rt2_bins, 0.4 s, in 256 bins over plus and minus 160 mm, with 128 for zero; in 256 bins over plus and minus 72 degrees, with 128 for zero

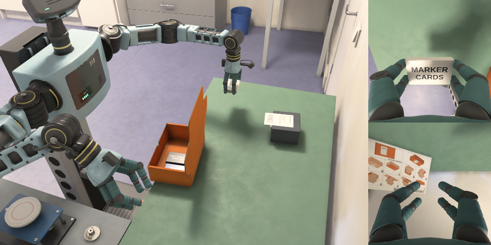R 522 -397 1157, 70 0 -71, 0 100 0, 34, tips 19 -25 131, 19 25 131, -19 25 131, -19 -25 131. L 546 414 929, 0 0 -100, 1 -100 0, 82, tips 19 49 131, 19 -49 131, -19 -49 131, -19 49 131. Base. Camera 826 -774 1770, -31 69 -65, 93 35 -7

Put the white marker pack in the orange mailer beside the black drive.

0 127 128 129 128 128 128 178 128 128 128 128 128 128 128 128 128 128 128 128 62 76 128 128 128 89 102 128 128 128 128 128 128 128 128 128 128 128 128 128 128 128
